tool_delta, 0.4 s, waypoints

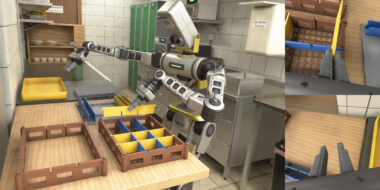R -438 269 1389, -50 64 -58, -76 0 65, 20. L -38 373 1055, -68 70 -23, -32 0 95, 3. Base. Camera 497, 2 28 96, 100 -6 0

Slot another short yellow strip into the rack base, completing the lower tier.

R500500500 L486451509507500493497 B500500500
